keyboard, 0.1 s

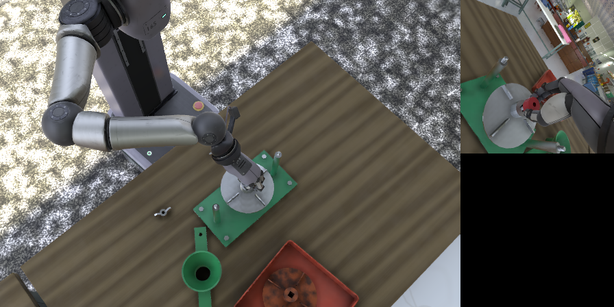R 44 991 335, 0 100 0, 80 0 -60, 20, tips 13 23 104, 19 56 105, 5 56 105, -8 36 47. Base. Camera 1139, 0 93 37, 100 0 0

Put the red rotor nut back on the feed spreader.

> x15
